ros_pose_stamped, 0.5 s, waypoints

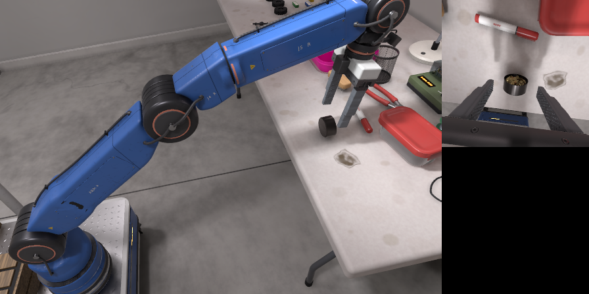R 1153 -34 80, -16 0 -99, -1 -100 0, 88. Camera 790 -616 627, 6 70 -72, 98 -18 -10
pose: {position: {x: 1.1528, y: -0.0336, z: 0.0797}, orientation: {x: -0.997, y: 0.003, z: 0.081, w: 0.002}}
gripper: {position: 0.0880}

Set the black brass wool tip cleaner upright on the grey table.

pose: {position: {x: 1.1466, y: -0.0345, z: 0.0277}, orientation: {x: -0.994, y: 0.005, z: 0.113, w: 0.000}}
